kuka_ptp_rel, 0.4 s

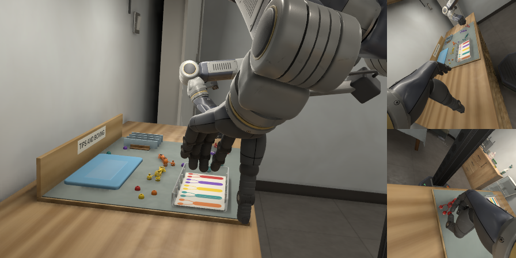R joints 59 78 -95 70 111 -105 -127, 401 -322 38, -3 2 -100, -78 63 3, 0, tips 17 35 106, 19 55 108, 6 43 71, -10 40 63, -22 40 57. L joints 15 107 113 90 -95 -115 -164, 349 393 146, 8 -18 -98, -40 89 -20, 96, tips 15 12 123, 21 -106 124, 4 -106 125, -13 -107 122, -28 -104 102. Torso joints 509. Base. Camera 352 852 313, 10 -97 -21, -99 -11 8

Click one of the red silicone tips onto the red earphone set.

R: PTP_REL {A1 -0.29, A2 -0.09, A3 0.11, A4 -0.14, A5 -0.04, A6 0.03, A7 0.15}
